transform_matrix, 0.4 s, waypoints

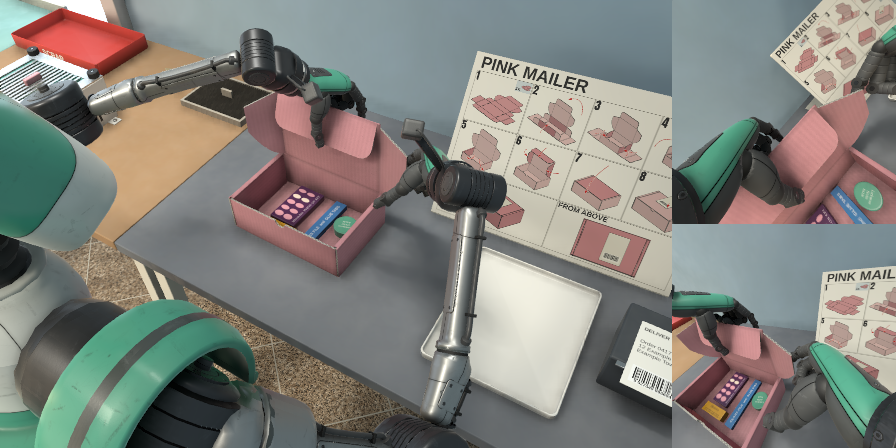R 567 -165 167, -8 70 -71, 99 10 -1, 56, tips 15 -1 124, 15 98 125, 7 44 75, -10 40 66, -21 39 60. L 639 -23 180, 12 -6 -99, -93 33 -14, 55, tips 15 0 125, 15 -94 125, 6 -46 69, -10 -41 66, -21 -39 59. Base. Camera -38 -479 783, 57 40 -72, 54 -84 -5
right matrix: -0.065 0.995 -0.077 0.567 0.708 0.101 0.699 -0.165 0.703 -0.009 -0.711 0.167; gripper: 0.056; thumb: 0.015 -0.001 0.124; index: 0.015 0.098 0.125; middle: 0.007 0.044 0.075; ring: -0.010 0.040 0.066; little: -0.021 0.039 0.060
left matrix: -0.339 -0.933 0.124 0.639 -0.941 0.334 -0.058 -0.023 0.013 -0.136 -0.991 0.180; gripper: 0.055; thumb: 0.015 0.000 0.125; index: 0.015 -0.094 0.125; middle: 0.006 -0.046 0.069; ring: -0.010 -0.041 0.066; little: -0.021 -0.039 0.059
base: 0.000 0.000 0.000

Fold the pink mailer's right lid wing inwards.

right matrix: -0.067 0.994 -0.088 0.539 0.703 0.109 0.703 -0.143 0.708 -0.014 -0.706 0.165; gripper: 0.054; thumb: 0.015 -0.001 0.125; index: 0.015 0.093 0.125; middle: 0.007 0.044 0.074; little: -0.021 0.039 0.059
left matrix: -0.337 -0.934 0.119 0.640 -0.941 0.333 -0.054 -0.023 0.011 -0.130 -0.991 0.160; gripper: 0.054; thumb: 0.014 -0.002 0.125; index: 0.016 -0.094 0.125; middle: 0.006 -0.048 0.086; ring: -0.011 -0.041 0.066
